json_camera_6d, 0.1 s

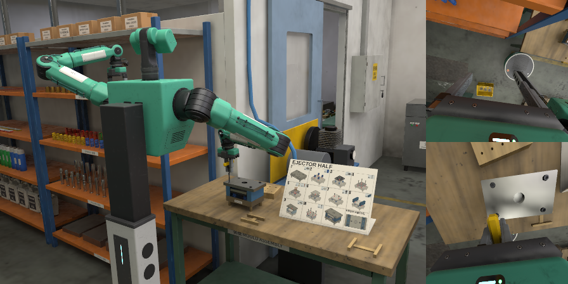R 88 149 1959, 8 97 25, 79 9 -60, 15. L -531 -296 2042, 4 98 21, 82 9 -57, 110. Base. Camera 773, -4 -98 -22
{"right": {"position": [0.088, 0.149, 1.959], "rotation": [0.607, -0.241, 0.757, 0.791, 0.092, -0.605], "gripper": 0.015}, "left": {"position": [-0.531, -0.296, 2.042], "rotation": [0.577, -0.195, 0.793, 0.816, 0.093, -0.571], "gripper": 0.110}, "base": [0.000, 0.000, 0.000]}

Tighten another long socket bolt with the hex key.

{"right": {"position": [0.087, 0.149, 1.960], "rotation": [0.158, -0.263, 0.952, 0.986, -0.005, -0.165], "gripper": 0.000}, "left": {"position": [-0.531, -0.296, 2.042], "rotation": [0.577, -0.195, 0.793, 0.816, 0.094, -0.571], "gripper": 0.110}, "base": [0.000, 0.000, 0.000]}
